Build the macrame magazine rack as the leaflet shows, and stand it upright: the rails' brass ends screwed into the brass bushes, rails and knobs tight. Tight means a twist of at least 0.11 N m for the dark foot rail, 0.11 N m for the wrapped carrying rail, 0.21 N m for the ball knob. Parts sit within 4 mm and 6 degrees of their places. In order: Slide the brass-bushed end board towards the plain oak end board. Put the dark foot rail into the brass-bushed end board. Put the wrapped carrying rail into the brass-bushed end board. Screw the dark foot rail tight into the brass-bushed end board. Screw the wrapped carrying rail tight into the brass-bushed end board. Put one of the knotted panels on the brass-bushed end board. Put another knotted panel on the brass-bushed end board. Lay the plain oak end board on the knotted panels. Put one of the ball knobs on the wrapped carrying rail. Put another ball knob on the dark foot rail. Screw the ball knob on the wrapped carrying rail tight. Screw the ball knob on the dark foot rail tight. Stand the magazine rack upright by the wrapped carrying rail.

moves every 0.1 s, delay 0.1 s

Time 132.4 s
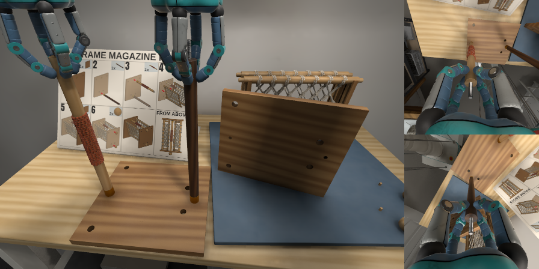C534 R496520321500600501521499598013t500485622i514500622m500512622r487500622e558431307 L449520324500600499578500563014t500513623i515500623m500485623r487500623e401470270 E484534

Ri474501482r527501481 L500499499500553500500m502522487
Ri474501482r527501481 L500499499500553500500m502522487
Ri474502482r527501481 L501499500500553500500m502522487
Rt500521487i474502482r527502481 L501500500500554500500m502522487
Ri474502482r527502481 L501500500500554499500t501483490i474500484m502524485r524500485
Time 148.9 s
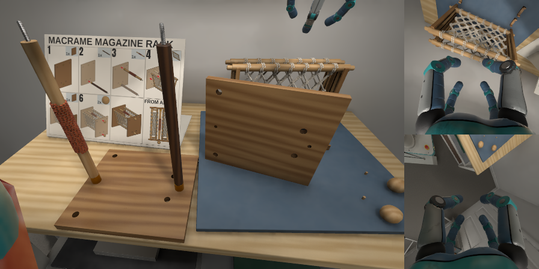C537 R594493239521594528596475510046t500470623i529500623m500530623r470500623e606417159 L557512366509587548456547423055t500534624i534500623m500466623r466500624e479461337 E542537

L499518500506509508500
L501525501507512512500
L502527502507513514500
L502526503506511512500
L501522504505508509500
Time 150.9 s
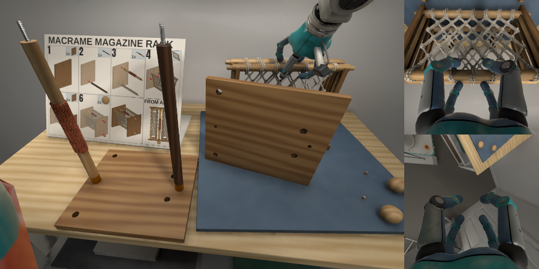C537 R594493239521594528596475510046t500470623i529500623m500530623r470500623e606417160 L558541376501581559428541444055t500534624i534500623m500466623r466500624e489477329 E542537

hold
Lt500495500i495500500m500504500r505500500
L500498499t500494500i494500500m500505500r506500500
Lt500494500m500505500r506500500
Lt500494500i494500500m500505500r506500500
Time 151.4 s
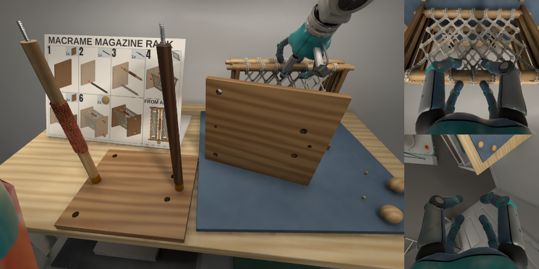C537 R594493239521594528596475510046t500470623i529500623m500530623r470500623e606417160 L558541376501581559428541444048t500530624i531500623m500469623r469500624e489477329 E542537

Lt500494500i494500500m500505500r506500500
Lt500496500i494500500m500505500r506500500
Lt500500499i499500499m500505500r506500499
L499498500i500500499m500505500r501500499
Lt500490496i488500495m500509496r511500495
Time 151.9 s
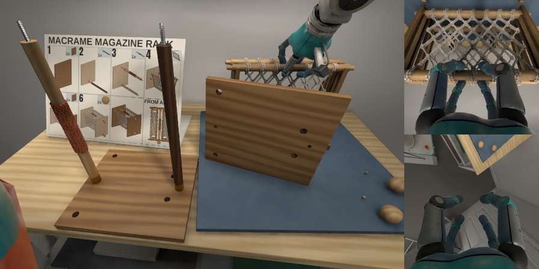C537 R594493239521594528596475510046t500470623i529500623m500530623r470500623e606417160 L558541376501581559428541444038t500526624i526500624m500475623r475500624e490477329 E542537

Lt500476489i469500484m500526485r529500484
Lt500467480i457500469m500539471r541500470
Lt500466477i456500464m500541467r542500465
Li457500465m500540468r542500466
hold
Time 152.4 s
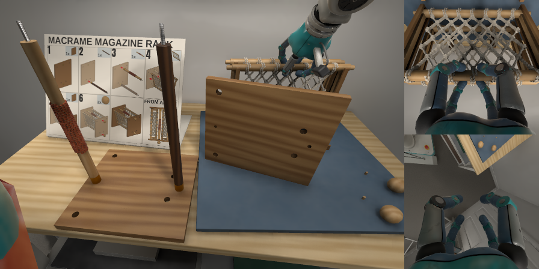C537 R594493239521594528596475510046t500470623i529500623m500530623r470500623e606417160 L558542376501581559428541444030t500523623i523500622m500479622r479500622e489477329 E542537

hold
hold
hold
L500497499
hold
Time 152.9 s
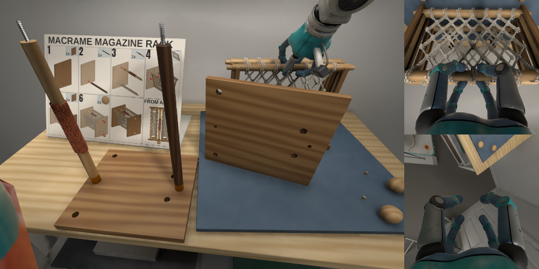C537 R594493239521594528596475510046t500470623i529500623m500530623r470500623e606417160 L558541376501581559428541444030t500523622i523500622m500479622r479500622e489477329 E542537

hold
hold
L499485499
L499472498
L500461498
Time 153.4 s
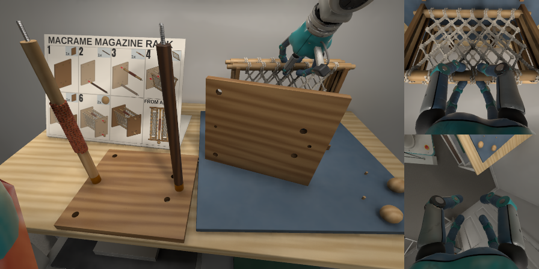C537 R594493239521594528596475510046t500470623i529500623m500530623r470500623e605417160 L558540376501581559428541444030t500523622i523500622m500479622r479500622e489476330 E542537

L499454498
L500446497500500500500i457501466r541501467
L499441496501500500500
L499438494503500500500i457501466m501539469r541501467
L499438490504500500500i457501465m501539468r541501467
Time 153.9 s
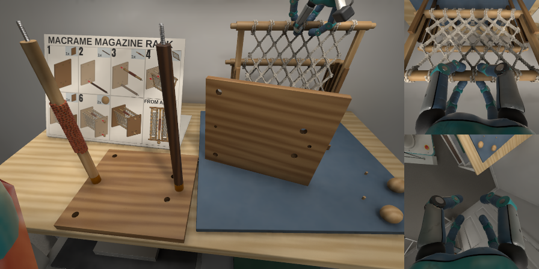C537 R594493239521594528596475510046t500470623i529500623m500530623r470500623e605417159 L558514376501580560428542445030t500523622i523500622m500479622r479500622e486461332 E542537

L499440484508500500500i457501466m501539469r541501467e497471497
L496444478511501499500i457501466m501539469r541501467e493473499
L483450476508503496500i457501465m501539468r541501467
L466457477503505493500i457501465m501539468r541501467
L451467483495508491500i457502465m501539468r541502467
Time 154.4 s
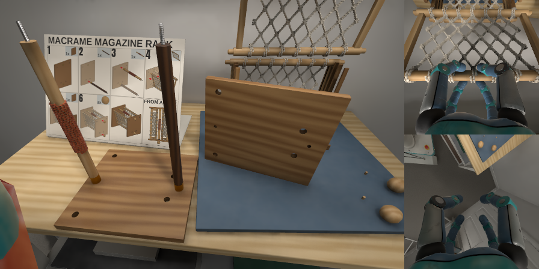C537 R594493239521594528596475510046t500470623i529500623m500530623r470500623e605417160 L556484367505571571428551453030t500523622i523500622m500479622r479500622e480445333 E542537

L443477490490509489500i457502465m501539468r541502467
L439489495489509486500i457502465m501539468r541502467
L437500499489509483500i457502465m501539468r541502467
L438510502491508480500i457502465m501539468r541502467
L438516504493506479500i457502465m501539468r541502467
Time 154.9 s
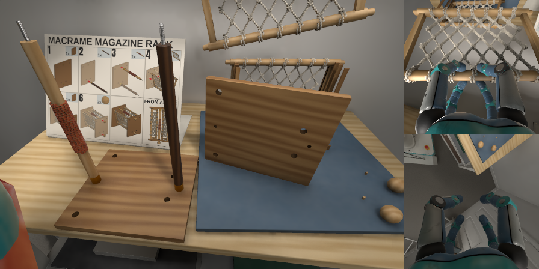C537 R594493239521594528596475510046t500470623i529500623m500530623r470500623e605417160 L527474362532575557434561456030t500522622i523500622m500479622r479500622e438441341 E542537

L440521505494505479500i457502465m501539468r541502467
L442523505495505478500i457502465m501539468r541502467
L444526505495504478500i457502465m501539468r541502467
L447525506496504479500i457502465m501539468r541502467
L462517504498503484500i457502465m501539468r541502467
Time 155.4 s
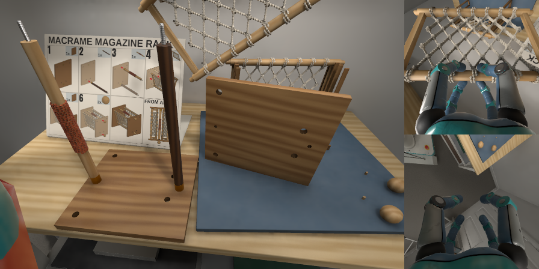C537 R594493239521594528596475510046t500470623i529500623m500530623r470500623e606417160 L496487365565561545458578454030t500522622i523500622m500479622r479500622e391444322 E542537

L478510502499502490500i457502465m501539468r541502467
L486507501498501493500i457502465m501539468r541502467
L487507501498501494500i457502465m501539468r541502467
L485506502499500494500i457502465m501539468r541502467
L485506502499500494500i457502465m501539468r541502467e501490494
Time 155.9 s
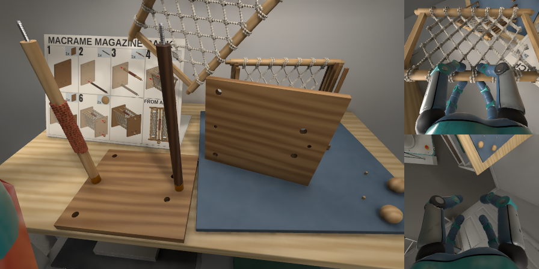C537 R594493239521594528596475510046t500470623i529500623m500530623r470500623e606417160 L483494366578549540473583452030t500522622i523500622m500479622r479500622e383440310 E542537

L486506501499501494500i457502465m501539468r541502467
L479512500498502491500i457502465m501539468r541502467
L464520502497503485500i457502465m501539468r541502467
L451529500496504481500i457502465m501539468r541502467
L447533497495504480500i457502465m501539468r541502467
